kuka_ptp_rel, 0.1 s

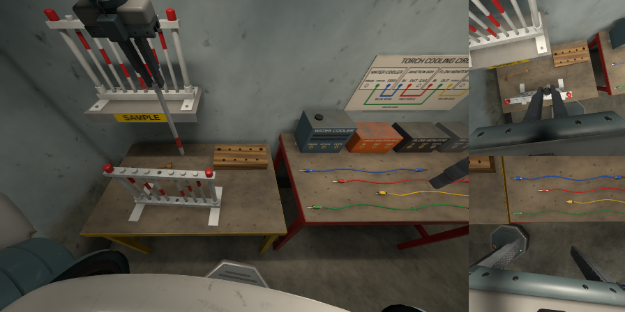R joints 6 101 4 116 105 -94 27, 411 -537 481, 0 0 -100, 0 -100 0, 128. L joints 131 54 -99 115 -72 96 -113, 528 293 633, 25 3 -97, 11 -99 0, 20. Torso joints 825. Base. Camera 131 10 827, 64 10 -76, 15 -99 0

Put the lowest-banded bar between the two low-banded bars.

R: PTP_REL {A1 -0.05, A2 0.01, A3 0.02, A4 -0.02, A5 0.00, A6 0.02, A7 -0.02}
L: PTP_REL {A1 1.21, A2 2.82, A3 0.34, A4 1.87, A5 0.77, A6 1.42, A7 -0.53}
L: GRIP(0.5)
